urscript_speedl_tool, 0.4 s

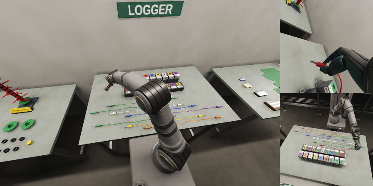R -219 513 518, 0 97 24, -69 -17 70, 3, tips 13 29 104, 13 51 106, 5 38 53. Base. Camera 1545, 0 77 64, 100 0 0

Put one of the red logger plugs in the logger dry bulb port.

speedl(in_tool([-0.112, -0.038, 0.012, -0.04, -0.55, -0.43]), a=5)
rq_move(255)
set_thumb([0.000, 0.000, 0.000])
set_index([0.000, 0.000, 0.000])
set_middle([0.000, 0.000, 0.000])
set_base([0.000, 0.000, 0.000])
